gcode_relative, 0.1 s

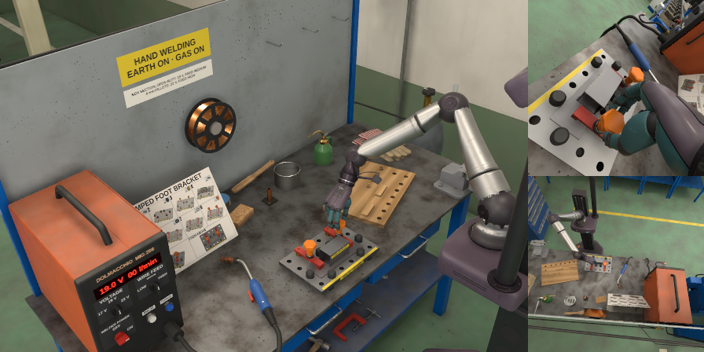R 507 187 111, -1 0 -100, -14 99 0, 34, tips 15 24 124, 24 72 126, 5 73 125, -10 41 58, -21 40 53. Base. Camera -437 1335 1332, 63 -54 -57, -67 -74 -5

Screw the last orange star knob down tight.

G91 G1 X0.4 Y0.8 Z-0.1 A-0.4 B-0.1 C-11.9 S18.6
